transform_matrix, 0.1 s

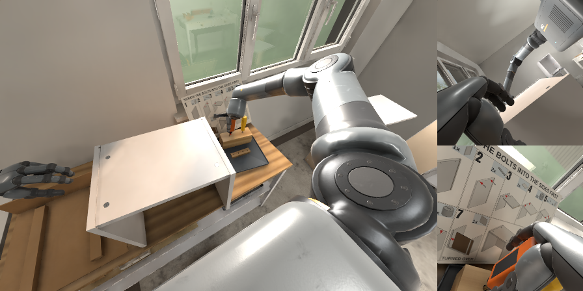R 645 -406 924, 4 -3 -100, 86 -50 5, 71, tips 25 0 124, 27 87 125, 6 88 125, -16 88 121. L 488 251 1122, -10 -68 -72, 12 71 -69, 62, tips 17 -7 124, 27 -86 125, 6 -86 124, -13 -40 67. Base. Head -29 51. Camera 116 -36 1522, 55 -31 -78, -49 -87 0
right matrix: 0.501 0.865 0.040 0.645 0.866 -0.500 -0.029 -0.406 -0.005 0.049 -0.999 0.924; gripper: 0.071; thumb: 0.025 0.000 0.124; index: 0.027 0.087 0.125; middle: 0.006 0.088 0.125; ring: -0.016 0.088 0.121
left matrix: -0.988 0.121 -0.101 0.488 0.157 0.714 -0.682 0.251 -0.011 -0.690 -0.724 1.122; gripper: 0.062; thumb: 0.017 -0.007 0.124; index: 0.027 -0.086 0.125; middle: 0.006 -0.086 0.124; ring: -0.013 -0.040 0.067
base: 0.000 0.000 0.000
head: -0.513 0.891

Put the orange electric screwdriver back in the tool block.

right matrix: 0.501 0.865 0.039 0.645 0.865 -0.500 -0.027 -0.407 -0.004 0.047 -0.999 0.923; gripper: 0.067; thumb: 0.022 0.004 0.124; middle: 0.006 0.089 0.125
left matrix: -0.988 0.120 -0.101 0.488 0.157 0.714 -0.682 0.250 -0.010 -0.689 -0.724 1.122; thumb: 0.017 -0.008 0.124
head: -0.511 0.891
